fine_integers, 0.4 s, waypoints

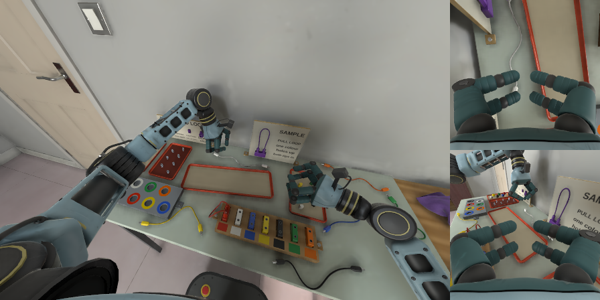R 431 -105 141, 48 86 -18, 87 -49 0, 21, tips 19 -18 109, 19 19 109, -19 18 109, -19 -18 109. L 553 125 78, -6 -37 -93, -99 13 1, 13, tips 19 14 109, 19 -15 109, -19 -15 109, -19 15 109. Base. Camera 131 18 515, 69 16 -71, 22 -97 0
43141,-10539,14076,-17338,-10207,-14504,2083,1857,-1834,10913,1857,1869,10895,-1857,1833,10876,-1857,-1834,10857,55324,12475,7761,18631,-21244,3503,1278,1859,1418,10884,1857,-1480,10921,-1857,-1451,10905,-1857,1458,10883,0,0,0

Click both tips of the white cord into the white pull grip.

43128,-10520,14088,-17326,-10214,-14503,2076,1857,-1839,10908,1857,1878,10887,-1857,1819,10877,-1857,-1826,10866,57573,12434,4124,18715,-21304,3601,1306,1860,1377,10861,1857,-1503,10936,-1857,-1415,10936,-1857,1505,10888,-8,1,0
